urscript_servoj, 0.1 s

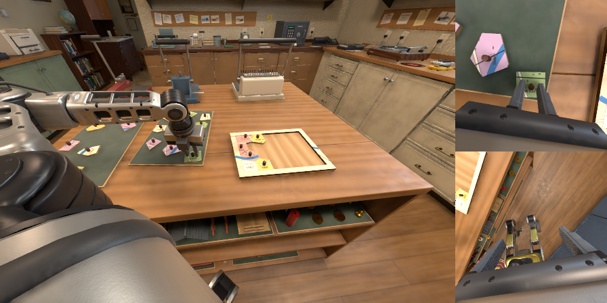R joints 152 40 -109 108 -40 99 -116, 306 -153 331, 0 0 -100, 0 -100 0, 110. L joints 92 93 -99 127 72 -79 -109, 347 406 36, 21 15 -97, 57 -82 0, 24. Torso joints 296. Base. Head 38 41. Camera 106 52 398, 59 47 -66, 62 -78 0
servoj([2.6457, 0.7018, -1.8969, 1.8794, -0.6967, 1.7348, -2.0283]) # right
rq_move(0) # right
servoj([1.6079, 1.6174, -1.7303, 2.2107, 1.2509, -1.3866, -1.9010]) # left
rq_move(198) # left
set_torso([0.296])
set_base([0.000, 0.000, 0.0000])
set_head([0.6687, 0.7168])

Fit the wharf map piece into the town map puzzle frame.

servoj([1.6014, 1.6160, -1.7347, 2.2100, 1.2442, -1.3779, -1.8974]) # left
set_base([0.000, 0.000, -0.0003])
